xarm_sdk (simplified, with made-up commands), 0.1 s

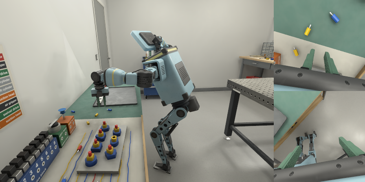R 307 -303 330, 0 0 -100, 0 -100 0, 110. L 268 649 105, -1 0 -100, -82 -57 1, 29. Base. Camera -424 1340 528, 48 -81 -33, -87 -49 -4
right.set_servo_cartesian([307.1, -302.9, 330.3, -179.8, 0.1, 0.0])
right.set_gripper_position(850)
left.set_servo_cartesian([268.0, 648.6, 105.2, 179.5, 0.0, -55.3])
left.set_gripper_position(220)
base.move(0.0, 0.0, 0.0)

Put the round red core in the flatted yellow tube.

right.set_servo_cartesian([307.2, -302.8, 331.1, -179.8, 0.0, 0.0])
left.set_servo_cartesian([313.3, 592.5, 104.8, 179.4, -0.3, -53.5])
base.move(-0.1, 0.1, 0.0)
